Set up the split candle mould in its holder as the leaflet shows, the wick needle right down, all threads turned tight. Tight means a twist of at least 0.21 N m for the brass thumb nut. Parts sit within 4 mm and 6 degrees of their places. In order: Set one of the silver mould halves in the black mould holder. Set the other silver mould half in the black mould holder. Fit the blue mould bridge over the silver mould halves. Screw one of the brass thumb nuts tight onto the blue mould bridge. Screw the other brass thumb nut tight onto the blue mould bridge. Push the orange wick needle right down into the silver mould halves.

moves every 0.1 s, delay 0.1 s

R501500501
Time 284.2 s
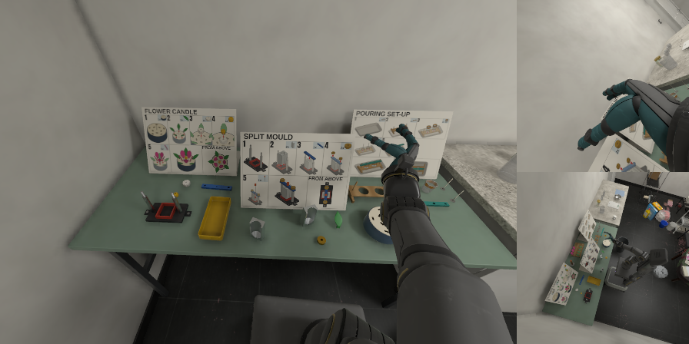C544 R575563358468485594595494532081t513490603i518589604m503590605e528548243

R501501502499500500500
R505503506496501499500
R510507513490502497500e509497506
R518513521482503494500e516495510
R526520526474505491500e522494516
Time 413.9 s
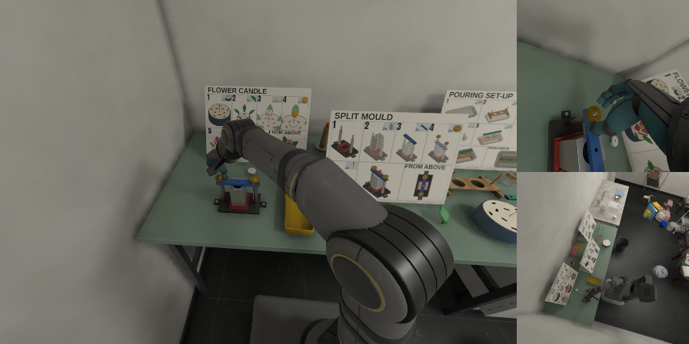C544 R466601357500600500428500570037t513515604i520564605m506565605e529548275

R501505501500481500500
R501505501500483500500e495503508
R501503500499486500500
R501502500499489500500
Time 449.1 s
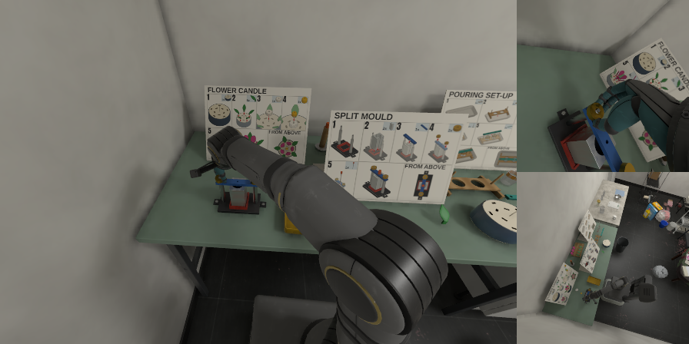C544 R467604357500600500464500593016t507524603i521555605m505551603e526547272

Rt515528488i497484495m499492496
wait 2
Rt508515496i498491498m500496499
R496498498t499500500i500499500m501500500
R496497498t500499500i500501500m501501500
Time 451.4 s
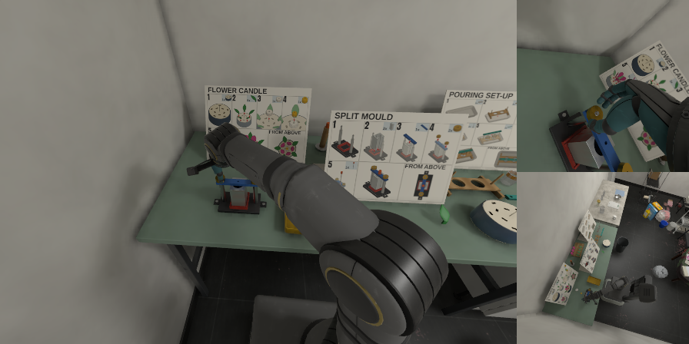C544 R466602357500600500464500593030t513519604i520562605m506563605e527547272

R501501500
Rt500499500
hold
Rt500504500i500497500m500498500
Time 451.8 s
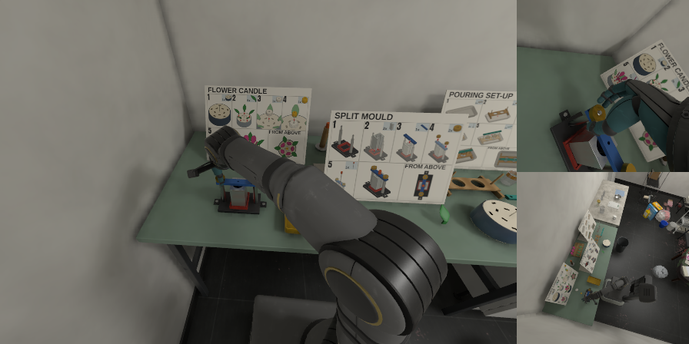C544 R466603357500600500464500593038t513514604i520565605m506565605e527547272

Rt500505500i500495500m500495500
R501500501501501499500t500505500i500495500
Rt500505500i500495500m500495500
Rt500504500i500495500m500495500
R501499500500500500500t500499500i500495500
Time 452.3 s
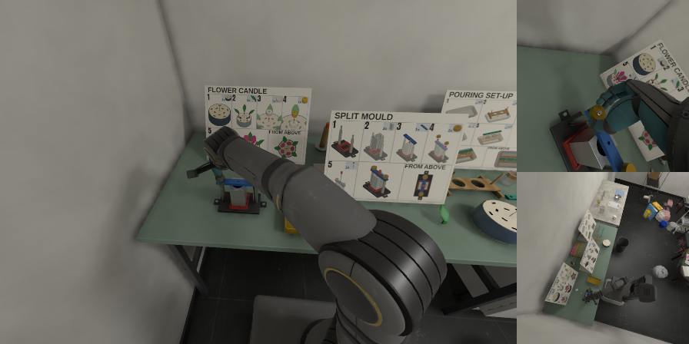C544 R466603357501600500465500594027t513519605i520559605m506559605e526547272

Ri500495500m500495500
Rt500508498i499497499m500498499
Rt502520495i499492497m499492497
Rt503530489i498487495m499488494
R501499500500501500500t503531488i498485495m499486494
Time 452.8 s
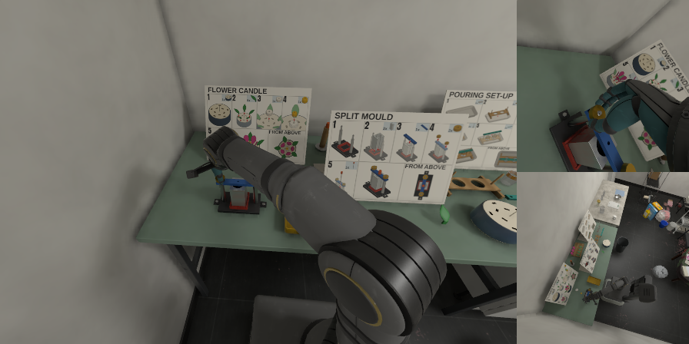C544 R466603357501600500465500594023t513521604i520556605m505557605e527547272

R501499501500507501500i498485495m500485494
R501499501500513501500
R502499501500518500500e490502498
R502499501500520500500t502523492i497489497m499488495
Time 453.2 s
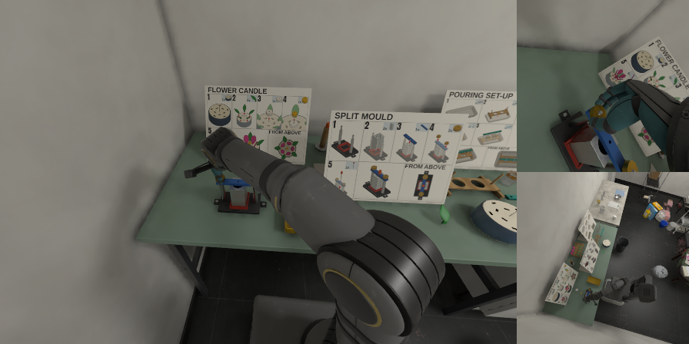C544 R466603357500600500474500596021t513522604i521554605m506557605e525548272

R502499501500520500500t502521493i497491497m499489496
R503499501501519500500t504524492i497490497m499487495
R503499501500514500500t506527490i498488496m499485494
Rt507529488i498486495m499484493
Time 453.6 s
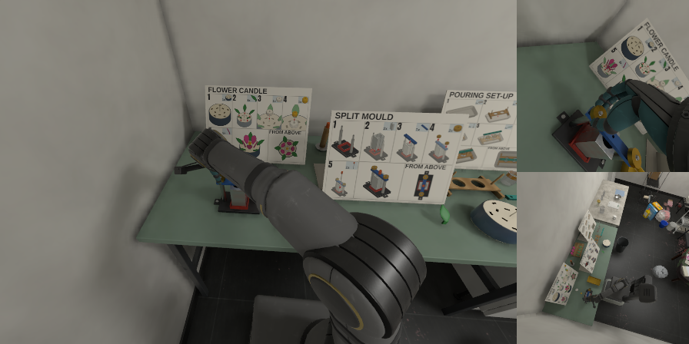C544 R466603357500600501496499600021t510522604i520555605m506558605e522549272

hold
Rt508529488m499483493
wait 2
R504500501500506500500
R504500501500510500500
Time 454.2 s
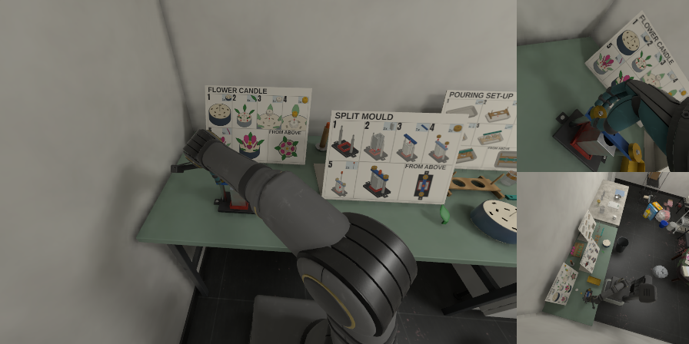C544 R466603357500600500500500600021t510522604i521554605m506558605e521549272

R505500501500514500500
R506499501500515499500t509529488
R506499500500516499500
R505500500500515500500
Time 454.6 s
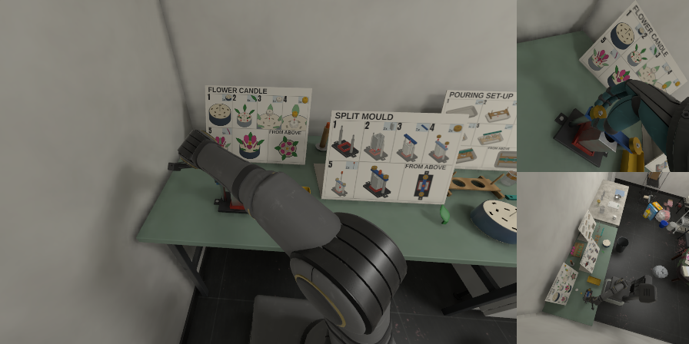C544 R467603357500600501515499599021t510522604i522554605m506557605e518550273

R504500500500511500500t510530488i496486495
hold
hold
R504500500
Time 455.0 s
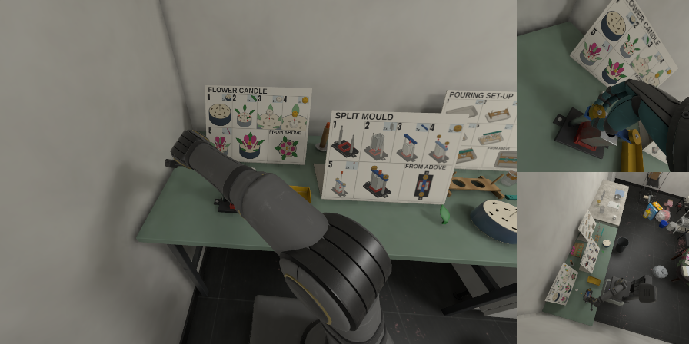C544 R467603357500600501526499597021t509522604i522555605m506557605e517550273

Rt512530488i496485495
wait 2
R503499501t507516496i498492498m499492497
Rt499500500i500499500m500499500
R502498501t500499500i500501500m500501500
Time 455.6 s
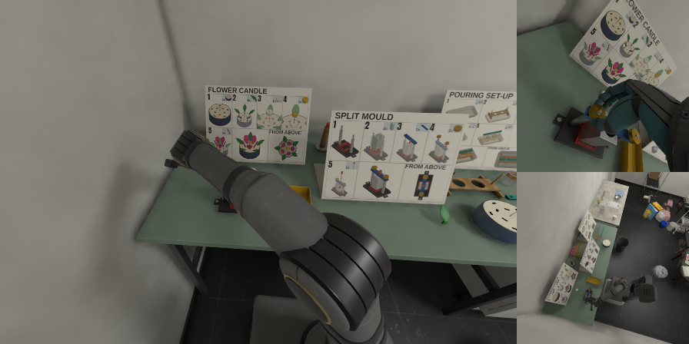C544 R467603357500600501526499597022t510522604i522555605m505557605e517551273

Rt500499500i500502500m500502500
R500497500t500499500i500502500m500503500
R500495500t500499500i500502500m500503500
R500493500t502492500i499508500m500508500
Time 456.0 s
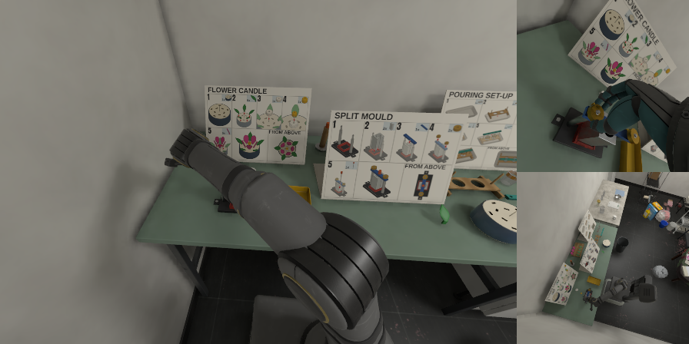C544 R467602357500600501527499596027t509519604i522558606m505559605e516551273

R501490500t503491500i499509500m500509500
R501488500t503493500i498508500m500507500
R501487501m500503500
R501491501
